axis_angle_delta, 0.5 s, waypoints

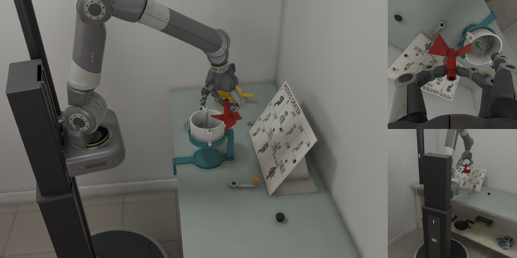R 558 -25 343, 18 10 -98, -49 87 -1, 17, tips 0 -23 157, 30 96 176, 0 17 160, -30 95 177. Base. Camera 109 -1257 1212, 20 78 -60, 96 -27 -3

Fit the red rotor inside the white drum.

position: -3.6 10.7 1.0; rotation: 0.00 0.10 0.99 4.6; gripper: 0.2; thumb: 0.0 0.8 -0.3; index: 0.0 0.0 0.0; middle: 0.0 -1.4 -0.7; ring: 0.0 0.0 0.0
base: 0.0 0.0 0.0
